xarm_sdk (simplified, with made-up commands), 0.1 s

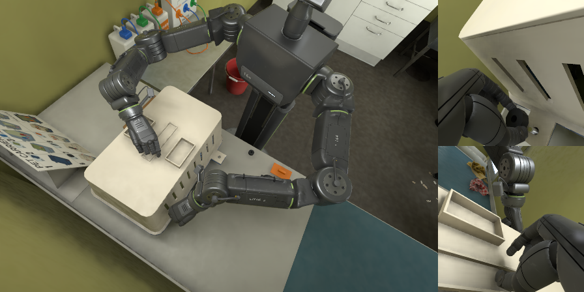R 566 -68 296, 8 30 -95, 21 93 31, 11, tips 13 25 104, 13 61 105, 5 36 63, -8 34 56, -18 33 50. L 629 106 190, 2 -1 -100, -95 30 -2, 12, tips 12 -22 104, 13 -55 105, 6 -38 52, -8 -35 47, -18 -35 43. Base. Camera 690 209 903, -40 -22 -89, -67 73 12
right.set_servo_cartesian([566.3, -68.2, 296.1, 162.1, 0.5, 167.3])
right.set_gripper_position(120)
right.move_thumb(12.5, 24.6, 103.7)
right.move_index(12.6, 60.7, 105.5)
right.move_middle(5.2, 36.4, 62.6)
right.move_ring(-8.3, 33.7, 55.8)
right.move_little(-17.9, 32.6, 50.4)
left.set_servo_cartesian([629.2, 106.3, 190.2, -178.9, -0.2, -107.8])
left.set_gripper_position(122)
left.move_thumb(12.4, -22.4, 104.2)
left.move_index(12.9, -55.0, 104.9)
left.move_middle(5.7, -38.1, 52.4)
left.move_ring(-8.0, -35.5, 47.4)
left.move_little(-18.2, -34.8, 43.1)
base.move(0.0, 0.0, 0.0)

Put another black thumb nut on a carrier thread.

right.set_servo_cartesian([567.3, -65.9, 286.2, 162.0, 0.2, 167.4])
right.set_gripper_position(283)
right.move_thumb(13.6, 8.5, 105.7)
right.move_index(13.0, 60.0, 104.8)
right.move_middle(5.2, 36.5, 62.3)
right.move_ring(-8.4, 33.8, 56.0)
right.move_little(-17.6, 33.1, 50.1)
left.set_servo_cartesian([630.5, 106.7, 189.6, -178.9, -0.3, -107.8])
left.set_gripper_position(0)
left.move_thumb(13.5, -36.7, 100.5)
left.move_index(14.9, -41.2, 100.5)
left.move_middle(5.7, -37.6, 53.1)
left.move_ring(-8.1, -35.6, 47.1)
left.move_little(-17.7, -34.1, 43.7)
base.move(0.0, 0.1, 0.0)
